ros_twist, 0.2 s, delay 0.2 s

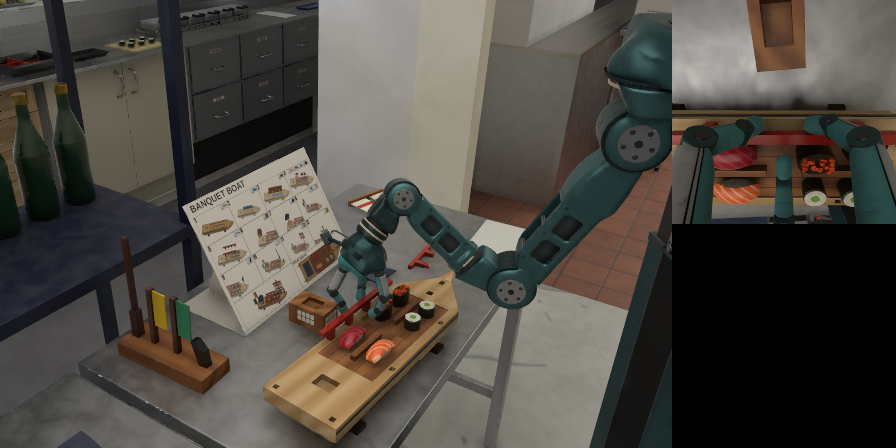R 507 -86 102, 3 -2 -100, -94 -35 -2, 48, tips 0 -32 153, 28 16 153, -28 16 152. Base. Camera 607 962 831, -4 -89 -46, -100 4 2

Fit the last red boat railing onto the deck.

twist: {linear: {x: -0.013, y: -0.019, z: 0.104}, angular: {x: 0.00, y: 0.00, z: -0.04}}
gripper: {position: 0.048}
thumb: {thumb_x: 0.000, thumb_y: 0.000, thumb_z: 0.000}
index: {index_x: 0.000, index_y: 0.000, index_z: 0.000}
middle: {middle_x: 0.000, middle_y: 0.000, middle_z: 0.000}
cmd_vel: {linear: {x: 0.000, y: 0.000}, angular: {z: 0.00}}
